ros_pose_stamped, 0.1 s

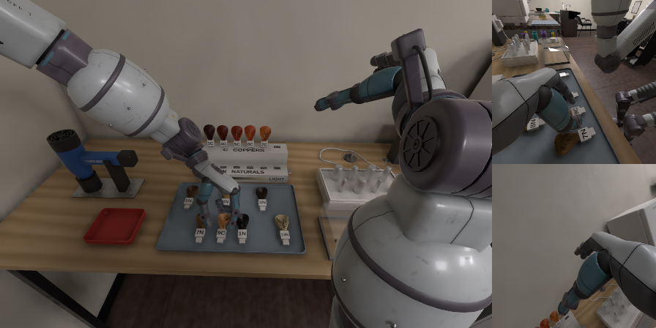R 672 25 402, 62 68 -39, 79 -52 33, 119, tips 21 -14 152, 30 130 154, 6 130 155. L 522 251 44, -52 -16 -84, -34 94 3, 19, tips 21 -30 153, 22 -86 155, 8 -54 93. Camera 226 35 541, 71 32 -63, 42 -91 0
right_pose: {position: {x: 0.6724, y: 0.0245, z: 0.4016}, orientation: {x: -0.688, y: -0.471, z: -0.536, w: 0.128}}
right_gripper: {position: 0.1190}
right_thumb: {thumb_x: 0.0213, thumb_y: -0.0136, thumb_z: 0.1519}
right_index: {index_x: 0.0299, index_y: 0.1296, index_z: 0.1536}
right_middle: {middle_x: 0.0057, middle_y: 0.1303, middle_z: 0.1545}
left_pose: {position: {x: 0.5220, y: 0.2507, z: 0.0444}, orientation: {x: 0.170, y: -0.944, z: 0.036, w: 0.280}}
left_gripper: {position: 0.0192}
left_thumb: {thumb_x: 0.0213, thumb_y: -0.0304, thumb_z: 0.1528}
left_index: {index_x: 0.0225, index_y: -0.0858, index_z: 0.1548}
left_middle: {middle_x: 0.0085, middle_y: -0.0543, middle_z: 0.0927}

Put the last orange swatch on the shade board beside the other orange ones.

right_pose: {position: {x: 0.6726, y: 0.0245, z: 0.4016}, orientation: {x: -0.688, y: -0.471, z: -0.536, w: 0.129}}
right_thumb: {thumb_x: 0.0212, thumb_y: -0.0135, thumb_z: 0.1519}
left_pose: {position: {x: 0.5219, y: 0.2462, z: 0.0354}, orientation: {x: 0.169, y: -0.944, z: 0.036, w: 0.280}}
left_gripper: {position: 0.0188}
left_thumb: {thumb_x: 0.0214, thumb_y: -0.0305, thumb_z: 0.1528}
left_index: {index_x: 0.0225, index_y: -0.0851, index_z: 0.1548}
left_middle: {middle_x: 0.0084, middle_y: -0.0547, middle_z: 0.0923}
